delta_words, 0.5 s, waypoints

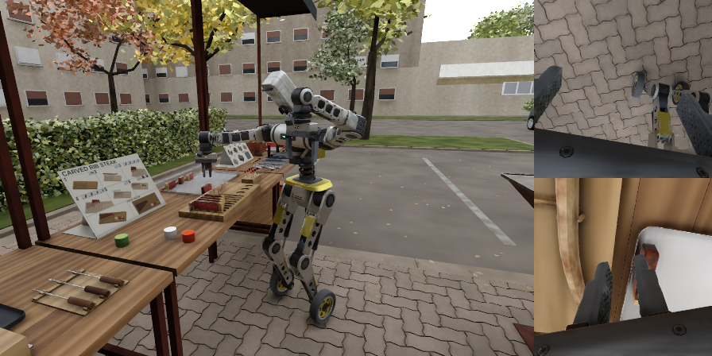R -337 392 1561, 0 100 0, -100 0 -7, 22. L 121 195 1036, 0 100 0, -66 0 75, 110. Base. Camera 518, 0 26 97, 100 1 0

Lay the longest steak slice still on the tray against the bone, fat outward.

R left 22 down 33 away 66 cw 22 L right 0 B500500500
